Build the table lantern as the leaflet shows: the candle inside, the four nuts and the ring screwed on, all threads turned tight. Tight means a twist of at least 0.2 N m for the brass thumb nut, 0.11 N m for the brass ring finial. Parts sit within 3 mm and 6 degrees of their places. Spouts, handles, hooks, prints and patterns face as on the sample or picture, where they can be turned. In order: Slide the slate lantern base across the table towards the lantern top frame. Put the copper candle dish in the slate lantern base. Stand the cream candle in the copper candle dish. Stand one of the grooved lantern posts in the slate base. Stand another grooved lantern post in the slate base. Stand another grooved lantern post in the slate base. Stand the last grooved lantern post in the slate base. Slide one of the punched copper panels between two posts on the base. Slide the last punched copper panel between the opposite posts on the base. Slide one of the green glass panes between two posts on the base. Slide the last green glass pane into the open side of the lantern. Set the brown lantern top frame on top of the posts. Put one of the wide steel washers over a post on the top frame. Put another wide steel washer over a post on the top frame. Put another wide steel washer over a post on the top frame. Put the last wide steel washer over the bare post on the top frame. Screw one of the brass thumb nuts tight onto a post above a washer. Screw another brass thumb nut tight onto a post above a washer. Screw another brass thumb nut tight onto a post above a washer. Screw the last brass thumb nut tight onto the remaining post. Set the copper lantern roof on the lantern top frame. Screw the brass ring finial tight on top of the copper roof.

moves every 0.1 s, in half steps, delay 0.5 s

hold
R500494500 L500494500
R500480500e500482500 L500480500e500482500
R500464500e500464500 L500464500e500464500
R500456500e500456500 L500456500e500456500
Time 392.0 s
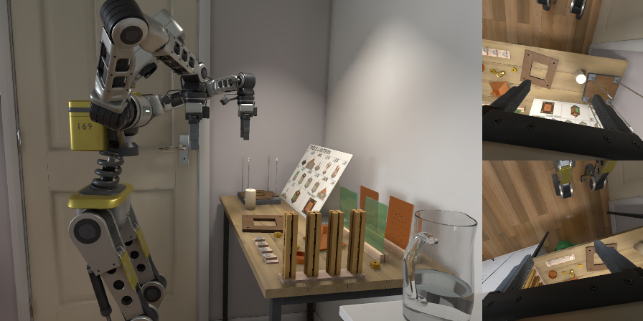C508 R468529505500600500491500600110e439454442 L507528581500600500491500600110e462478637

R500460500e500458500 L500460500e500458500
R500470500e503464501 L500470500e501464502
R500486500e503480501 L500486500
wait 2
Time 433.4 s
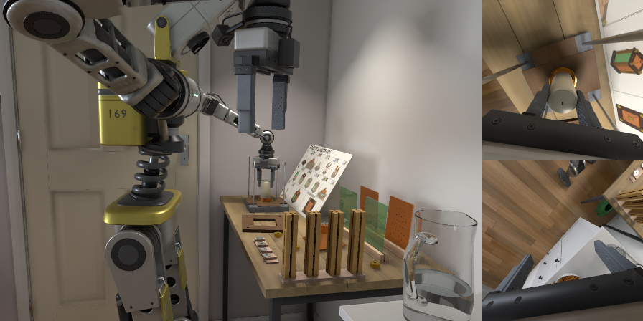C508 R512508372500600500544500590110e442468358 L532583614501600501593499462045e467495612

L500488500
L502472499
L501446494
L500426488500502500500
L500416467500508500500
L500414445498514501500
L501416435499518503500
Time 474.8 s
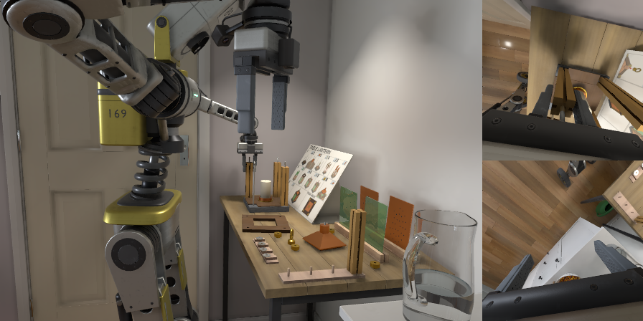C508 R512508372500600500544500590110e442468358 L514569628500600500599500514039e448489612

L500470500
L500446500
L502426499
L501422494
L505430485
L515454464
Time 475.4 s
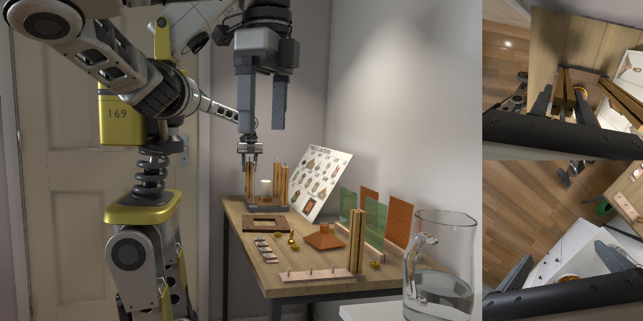C508 R512508373500600500544500590110e442468358 L514567628500600500599500514039e447488612

L524478439497500499500e511508502
L532494417e522514505
L538500404
L539500398497498499500
L539502396496498501500
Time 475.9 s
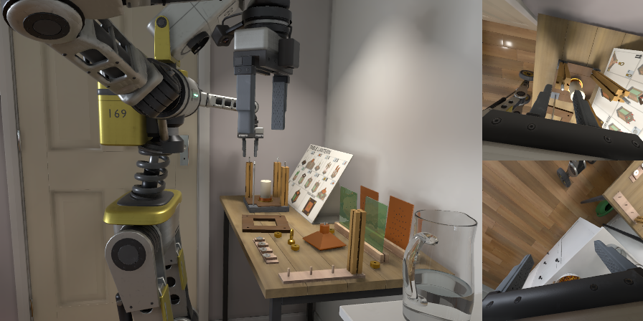C508 R512508372500600500544500590110e442468358 L515549625500600500599500514039e444487612

L540502397
L539504398497500499503
L539506398497500499500
L539508398497498499500
L539508398496498501500
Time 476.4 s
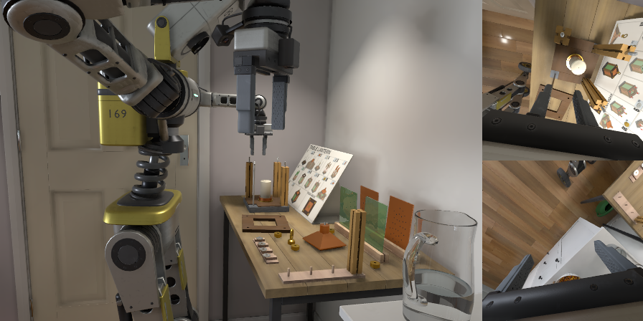C508 R512508372500600500544500590110e443468358 L523547604501600499599499515039e451489613

L539506398
L540506400497500499500e586510470
L539508398e584510464
L539506398496498498500
L539508398
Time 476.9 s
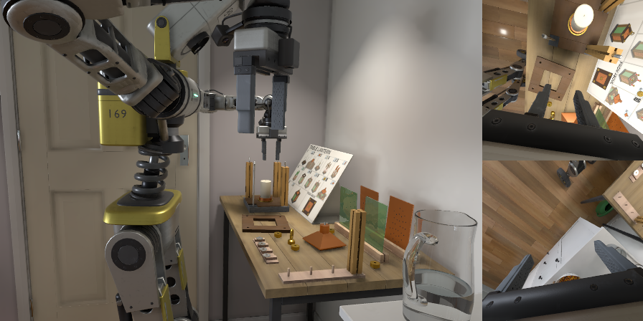C508 R512508373500600500544500590110e442468358 L534548575501600497599500515042e470494611

L540508400497500499500
L539508398497500499503
L539508398497498499500
L539508398497498499500
L539508398497500499500
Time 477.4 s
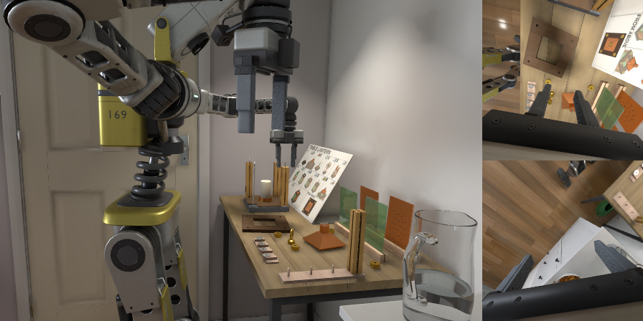C508 R512508372500600500544500590110e443469358 L546550544501600494599500517042e499499599

L540506400496500498500
L540506400
L539506398497498499500
L539508398497498499500
L539508398496500498500
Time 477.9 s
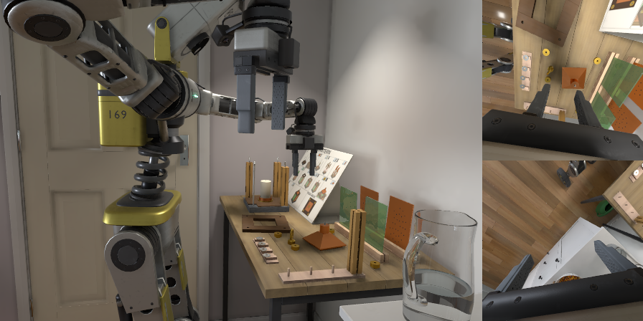C508 R512508373500600500544500590110e443469358 L556552518501600492598500517045e516502582

L540506400496500498500
L540506400
L537506407496500498500
L533504419
L523502444
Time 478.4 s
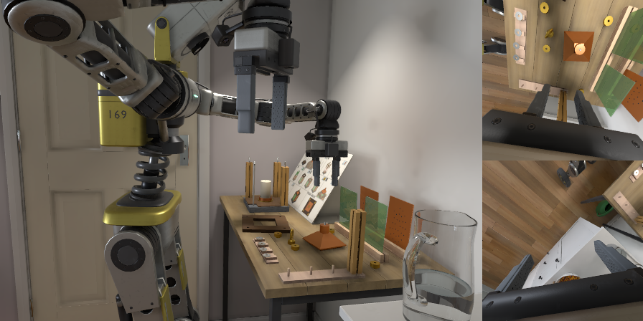C508 R512508372500600500544500590110e443469358 L568555487501599489598501518045e529503550

L514502467
L510500486499498498500
hold
hold
hold
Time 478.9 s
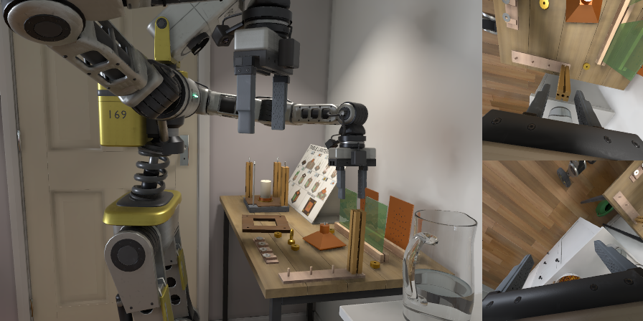C508 R512508372500600500544500590110e443469358 L577556463502599487598500518045e529502525

hold
L500510500
L500522500500502500500
L499536498
L499548498
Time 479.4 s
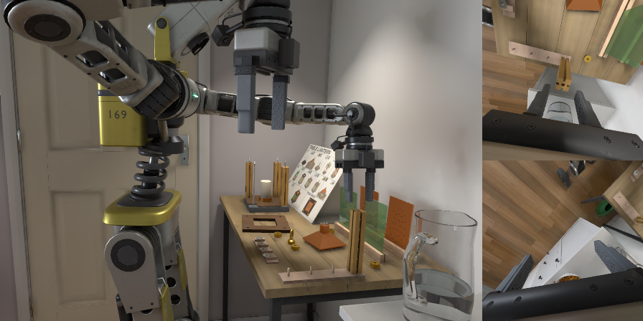C508 R512508373500600500544500590110e443469358 L580557459503599487598500519045e527501518

L500550500
L501548502
L500538500
L499526498
L500512500
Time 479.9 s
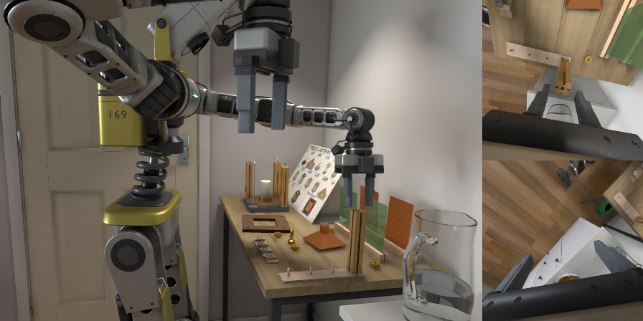C508 R512508372500600500544500590110e443469358 L579563459503599487598500518045e526504516

hold
hold
L500500500500500500470
hold
hold
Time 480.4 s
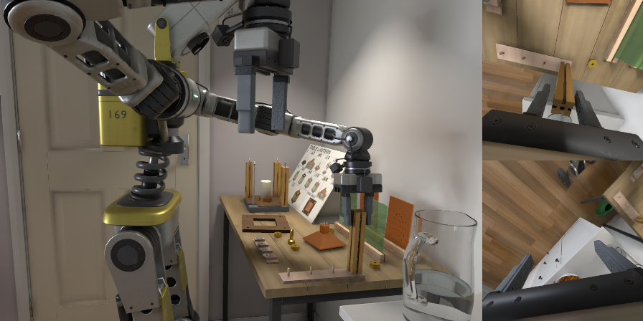C508 R512508372500600500544500590110e443469358 L579573459503599487598500518045e525508514

hold
hold
hold
L502486499
L501472502
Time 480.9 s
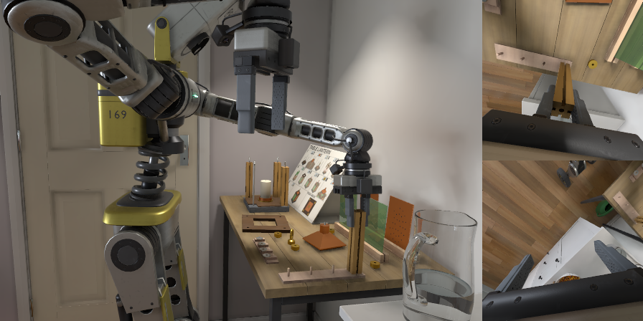C508 R512508372500600500544500590110e443469358 L579573459503599487598500518028e525508514

L499452506
L496436512
L485440536
L473454561
L464464581498502501500
L457466592
L455466596
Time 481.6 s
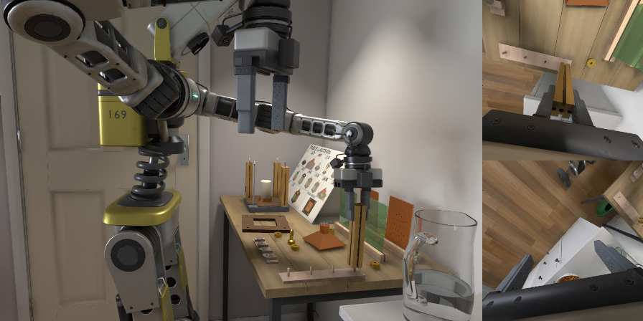C508 R512508372500600500544500590110e443469358 L579567459503599487598500518028e526506517

L457466595
L458468597501502502500
L458468597
L458466597
L457466595
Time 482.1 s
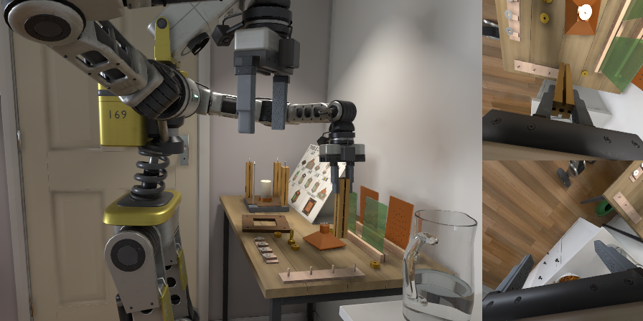C508 R512508373500600500544500590110e443469358 L570553479503599486598499518028e529502551

L457466595
L457466595501502502500e443480580
L458466597e438478574
L458468597e430484572
L458468597e426486565
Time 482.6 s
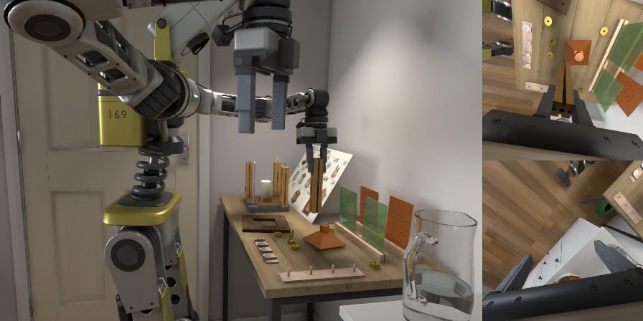C508 R512508372500600500544500590110e443469358 L559544506503599486599499517028e519499577

L459466594e421484561
Re501498502 L459466594
L457466595501502502500
L460464596
L460466596
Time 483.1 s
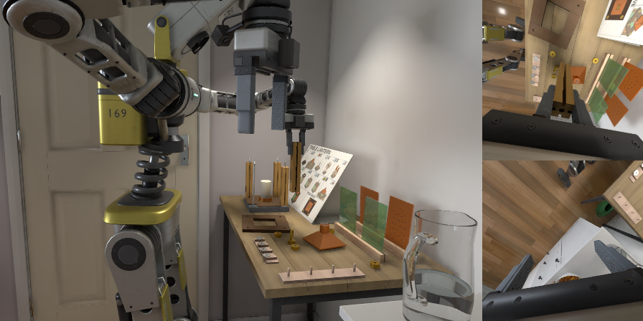C508 R512508373500600500544500590110e442468358 L548535529503599486599499516028e505495594

L459468594
L459468594500502500500
L459468594
L459470594
L462480589
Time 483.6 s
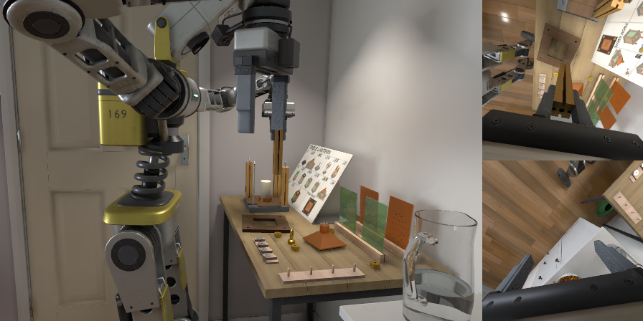C508 R512508373500600500544500590110e442468358 L536525556502599486599500515028e482491608

L465490578
L475496557
L486500533
L495500515
L499500503
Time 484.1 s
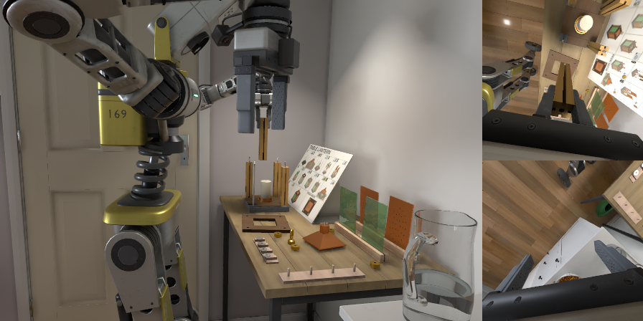C508 R512508372500600500544500590110e442468358 L523516585502599486599500514028e456489613

hold
hold
L500512500
L500524500
L500524500
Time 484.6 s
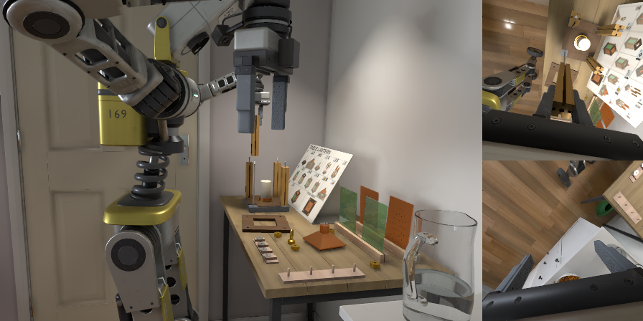C508 R512508372500600500544500590110e442468358 L518515596502599486599500514028e451489613

L498520501
L498518501
L500516500
hold
hold
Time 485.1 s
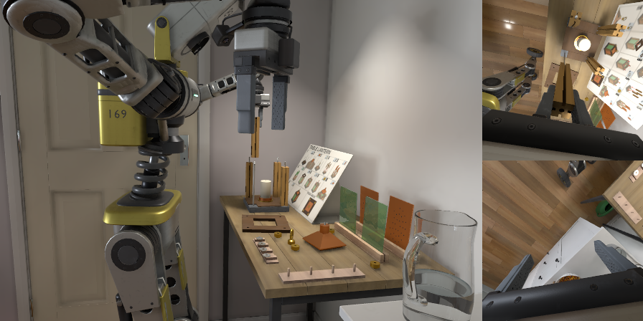C508 R512508372500600500544500590110e442468358 L518518596502599486599500514028e450489612

hold
L500510500
L500522500
L500540500
L500556500
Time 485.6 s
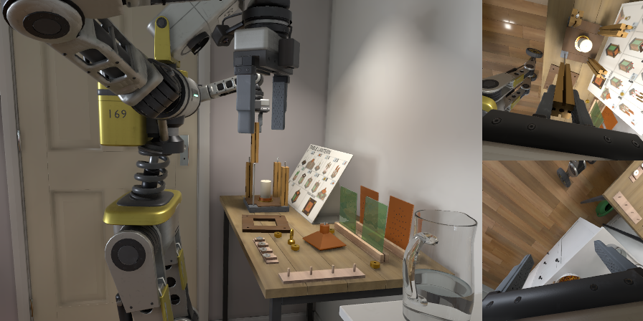C508 R512508373500600500544500590110e442468358 L518523596502599486599500514028e448489612

L500566500
L500568500
L500566500e498506501
L500566500
L500566500
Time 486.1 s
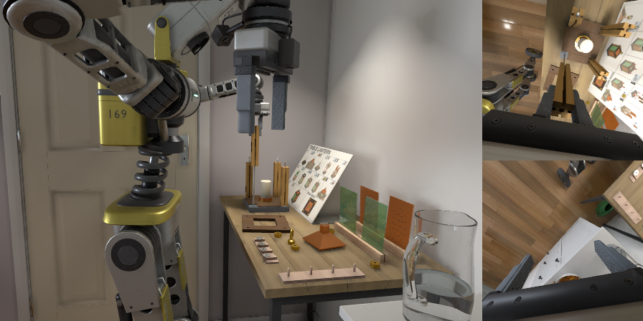C508 R512508372500600500544500590110e442468358 L518529596502599486599500514028e446488612

L500568500
L500566500
L500564500
L500554500
L500542500
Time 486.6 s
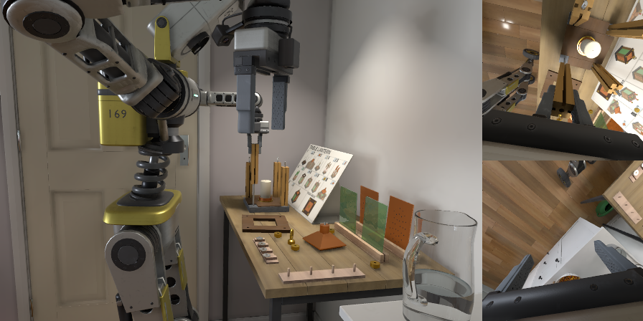C508 R512508372500600500544500590110e442468358 L518546596502599486599500514028e445489612

L500528500
L500518500
hold
L500502500
hold
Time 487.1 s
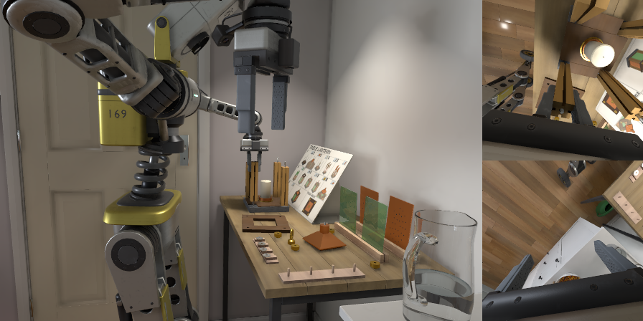C508 R512508373500600500544500590110e442468358 L518565596502599486599500514028e449489612

hold
L500502500500500500511
hold
hold
hold
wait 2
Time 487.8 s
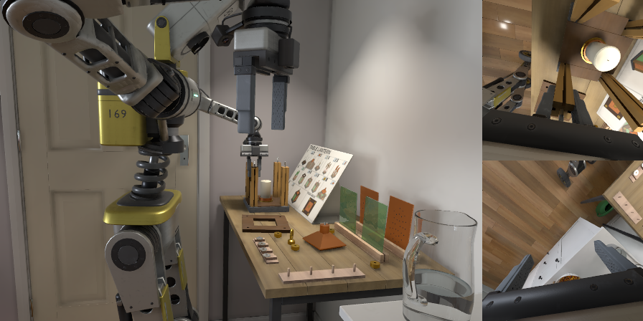C508 R512508372500600500544500590110e442468358 L518569596502599486599500514028e450489612

hold
hold
hold
hold
hold
L500490500
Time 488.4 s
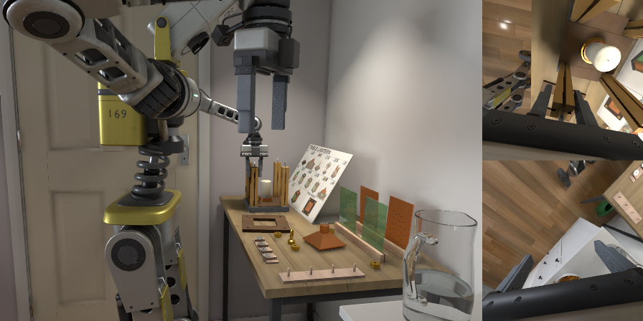C508 R512508372500600500544500590110e442468358 L518569596502599486599500514039e450489612

L500476500
L500454500
L500434500
L500418500
L500408500503502501500
L499414503511500502500e498506501
L499428506519500504500
L501450504518500502500
